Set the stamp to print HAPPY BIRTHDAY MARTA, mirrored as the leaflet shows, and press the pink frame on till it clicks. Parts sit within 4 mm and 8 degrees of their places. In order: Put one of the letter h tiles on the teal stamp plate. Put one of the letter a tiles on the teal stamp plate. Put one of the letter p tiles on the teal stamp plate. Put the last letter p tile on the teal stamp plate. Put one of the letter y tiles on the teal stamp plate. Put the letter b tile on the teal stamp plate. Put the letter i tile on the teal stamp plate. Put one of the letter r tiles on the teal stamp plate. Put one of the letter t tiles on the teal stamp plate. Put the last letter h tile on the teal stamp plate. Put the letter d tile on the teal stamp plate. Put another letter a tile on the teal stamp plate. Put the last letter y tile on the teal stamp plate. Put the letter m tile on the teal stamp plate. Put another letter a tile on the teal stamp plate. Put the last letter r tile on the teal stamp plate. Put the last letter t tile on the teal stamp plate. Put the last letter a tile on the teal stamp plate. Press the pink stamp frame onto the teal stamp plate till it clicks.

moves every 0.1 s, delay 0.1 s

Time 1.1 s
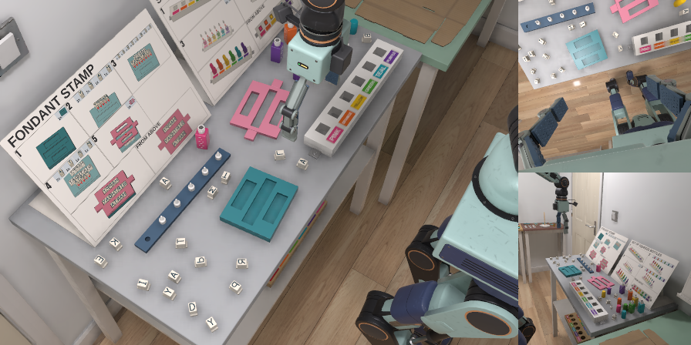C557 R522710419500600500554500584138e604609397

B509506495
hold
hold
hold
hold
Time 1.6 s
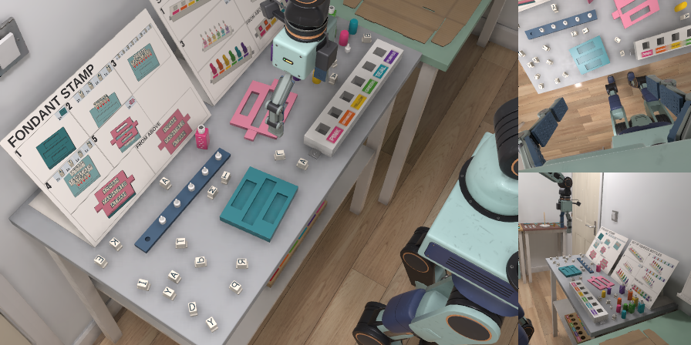C557 R518709420500600500555500583138e598609397

hold
hold
R502504507500504500460
R504510515500508500460
R507517527500514500460
R510522536500519501460
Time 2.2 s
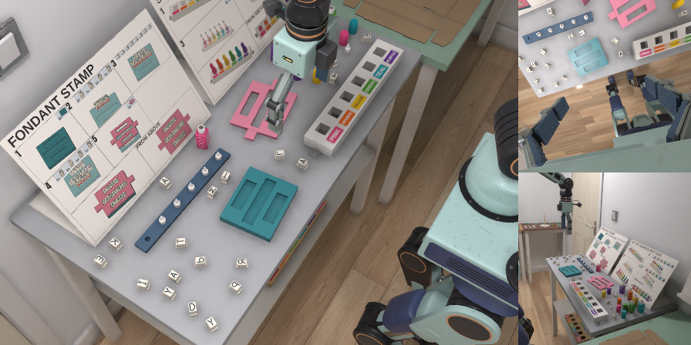C557 R519711423500600500560500580130e597609397

R512526542500522501460
R513528545500524500460
R513528545500524500460
R512527544500523500460
R513527544501523500466
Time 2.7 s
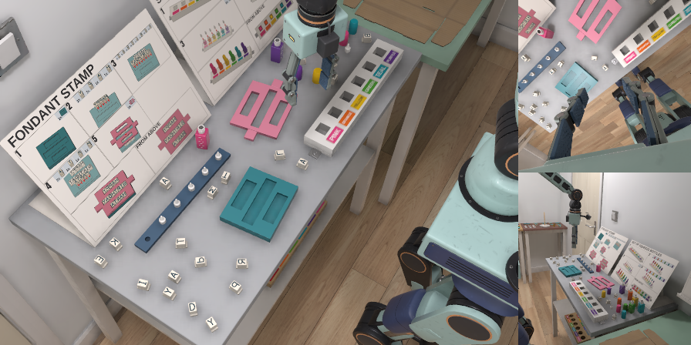C557 R525725446500600499587500548060e588611403

R513528546501524500500
R513527545501524500500
R512527545501523500500
R512527545501524501500
R513528545501524501500
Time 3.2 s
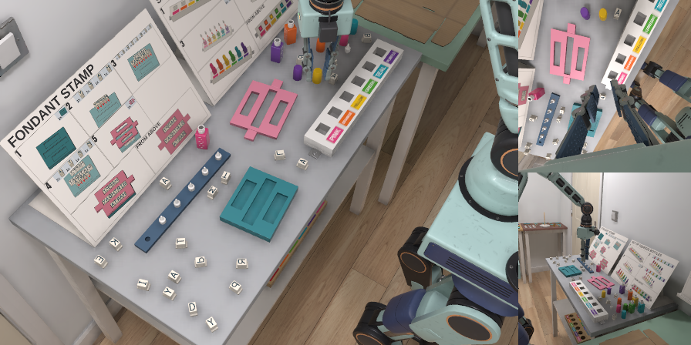C557 R533741470500600499600500506026e575617414

R513527545501523500500
R513527545500523500500
R512527545501524500500
R513528546501524500500
R512527544501523501500
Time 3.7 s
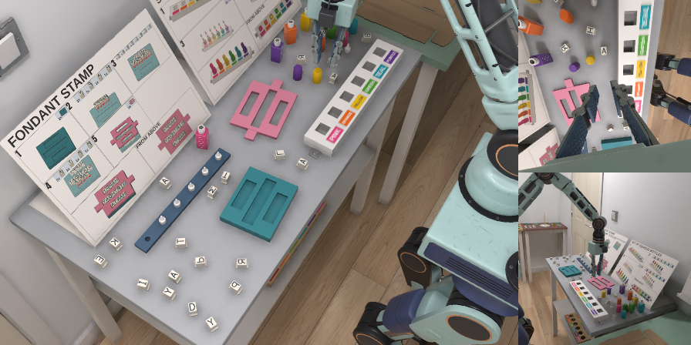C557 R540756495500600499592499460026e563630431

R512527543501523501500
R511526539501521500500
R508525533501517500500
R504520520501511501500
R502514510501505501500
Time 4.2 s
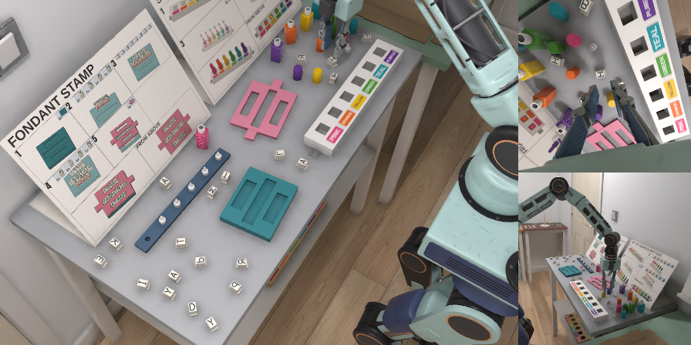C557 R547772518500600499567499426026e558649450

R500507504501502500500
hold
hold
hold
hold
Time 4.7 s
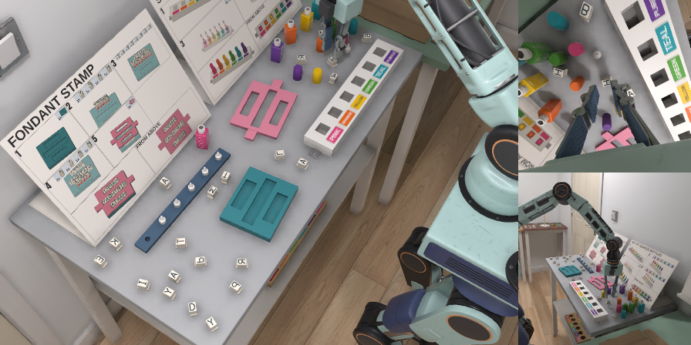C557 R547775520500600500565500424026e558651451

hold
R502506498
R504513498
R503517499
R501517500
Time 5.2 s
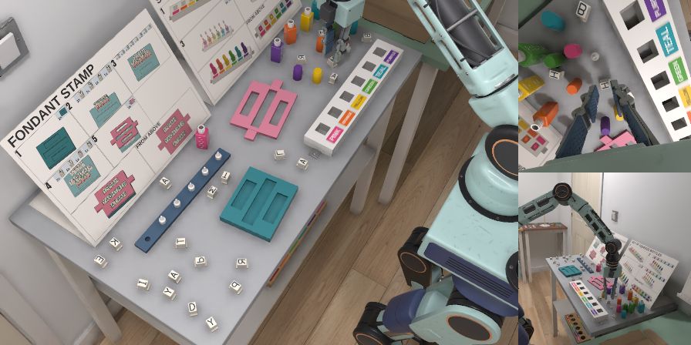C557 R548779519500600500565500424026e558652451

R500512500
R500506500501500501500
hold
R500500500500500500500
hold
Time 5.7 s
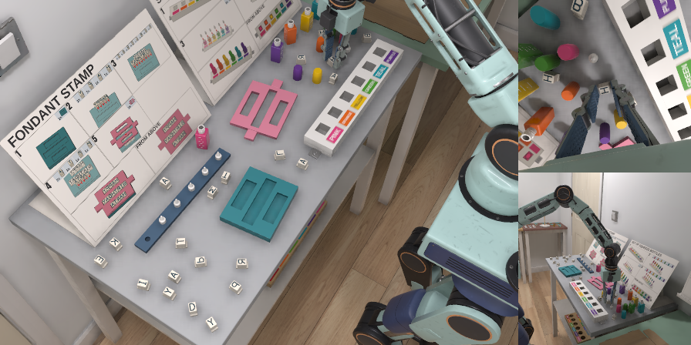C557 R549783519499600500565501424026e558654453

R500500500500500500487
hold
hold
hold
hold
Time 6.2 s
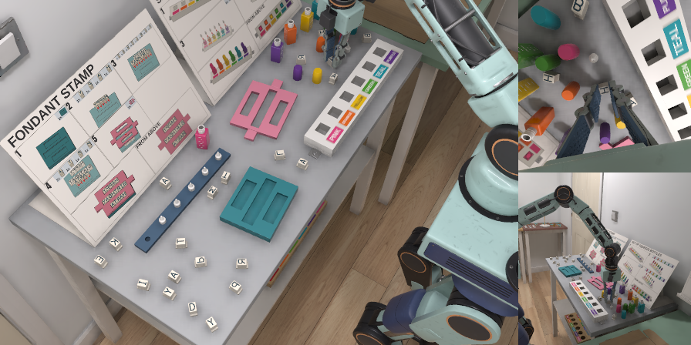C557 R549783519500600500565500424018e558654453

R500500500500500500494
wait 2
R500495500
R500489500
R500484500
R500482499
R498477494500499500500
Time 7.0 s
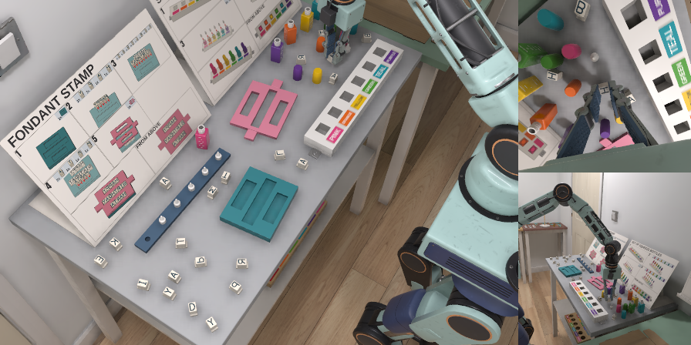C557 R549778519499600500565501424018e559651451

R493473487500498500500
R485481472499497499500e493482475
R478492460499495499500e489484471
R475498455500494499500
R475499454500495500500
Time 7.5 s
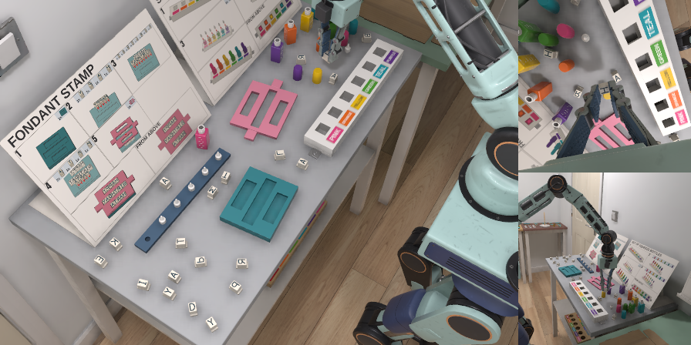C557 R542769508500600500569501427018e557642441

R475500454499495500500
R476501455499494500500
R475501455499494500500
R475500454499495500500
R475500454499495500500
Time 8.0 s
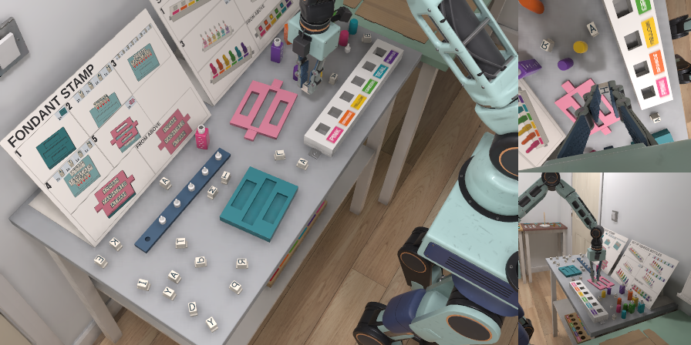C557 R529769483500600500576501435018e553636426

R475500454499494500500
R476500455500494500500
R475500455500495500500
R475500454499495500500
R475500455499494500500
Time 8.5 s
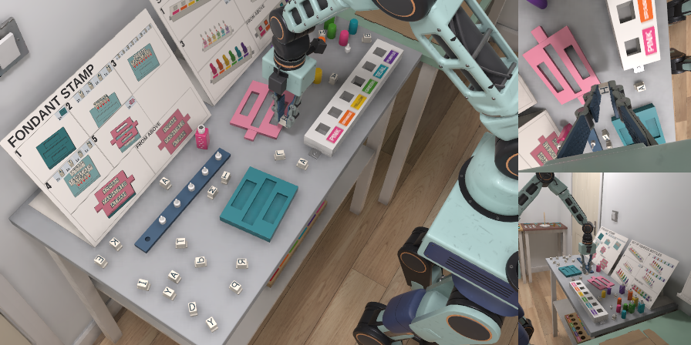C557 R514769456500600500583500444018e550632408

R475500455500494500500
R476500455500495500500
R476500455500495500500
R477502458499495501500
R484509470499496501500
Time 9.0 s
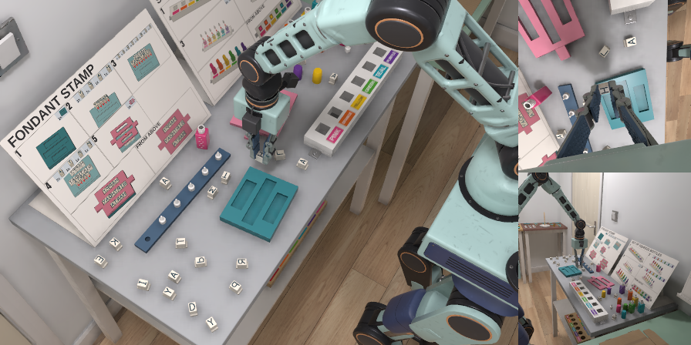C557 R501769434500600500588500452018e548633397

R491515484
R496514494500499500500
R499510499
R500506500
R500505500
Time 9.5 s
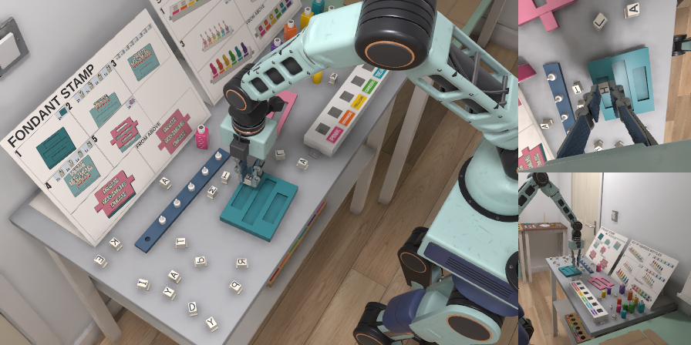C557 R496775425500600500590500456018e544637394

hold
hold
hold
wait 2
R500501502
R500501504
